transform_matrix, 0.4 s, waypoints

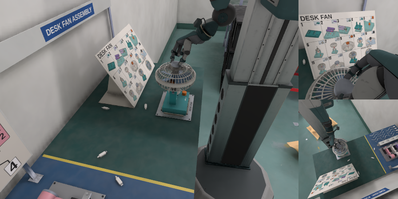R 19 -375 235, 42 -34 -84, -78 -61 -15, 20, tips 14 23 124, 17 69 125, 6 45 63. Base. Camera 728 -350 608, -76 -16 -63, -17 98 -4
matrix: 0.463 -0.779 0.423 0.019 -0.716 -0.610 -0.339 -0.375 0.521 -0.146 -0.841 0.235; gripper: 0.020; thumb: 0.014 0.023 0.124; index: 0.017 0.069 0.125; middle: 0.006 0.045 0.063
base: 0.000 0.000 0.000

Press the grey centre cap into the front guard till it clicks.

matrix: 0.464 -0.780 0.420 0.019 -0.717 -0.610 -0.339 -0.375 0.520 -0.144 -0.842 0.224; gripper: 0.000; thumb: 0.017 0.045 0.119; index: 0.018 0.048 0.119
